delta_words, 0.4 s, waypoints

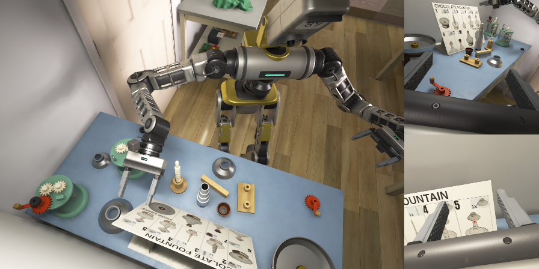R -165 633 176, -25 33 -91, -96 0 26, 72. L 619 691 366, -94 7 -33, -32 8 94, 110. Base. Camera 926, 3 85 52, 100 -4 0

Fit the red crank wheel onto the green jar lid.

R right 154 down 26 tipaway 7 ccw 18 B500500500
